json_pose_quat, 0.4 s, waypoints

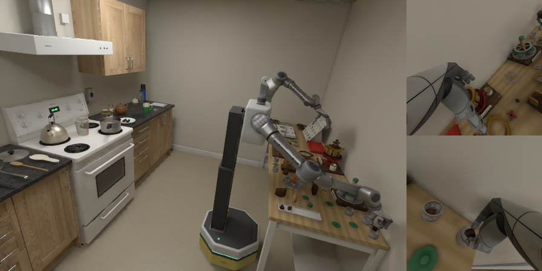R 817 -404 910, -1 1 -100, 100 1 -1, 10, tips 15 31 134, 17 68 136, 7 47 73, -11 45 65. L 590 391 1243, 0 0 -100, -96 29 0, 104, tips 9 10 133, 25 -112 135, 7 -113 135, -11 -113 131. Base. Camera 45 -1620 1772, -22 90 -37, 96 27 9
{"right": {"position": [0.817, -0.404, 0.910], "rotation": [0.007, -0.704, -0.710, -0.001], "gripper": 0.010, "thumb": [0.015, 0.031, 0.134], "index": [0.017, 0.068, 0.136], "middle": [0.007, 0.047, 0.073], "ring": [-0.011, 0.045, 0.065]}, "left": {"position": [0.590, 0.391, 1.243], "rotation": [0.001, 0.595, -0.804, -0.001], "gripper": 0.104, "thumb": [0.009, 0.010, 0.133], "index": [0.025, -0.112, 0.135], "middle": [0.007, -0.113, 0.135], "ring": [-0.011, -0.113, 0.131]}, "base": [0.000, 0.000, 0.000]}

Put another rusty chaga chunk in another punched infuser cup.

{"right": {"position": [0.826, -0.406, 0.907], "rotation": [-0.001, -0.705, -0.709, -0.001], "gripper": 0.000, "thumb": [0.016, 0.035, 0.133], "index": [0.017, 0.064, 0.135], "middle": [0.007, 0.047, 0.074], "ring": [-0.011, 0.044, 0.066]}, "left": {"position": [0.589, 0.391, 1.243], "rotation": [0.002, 0.595, -0.804, -0.001]}}
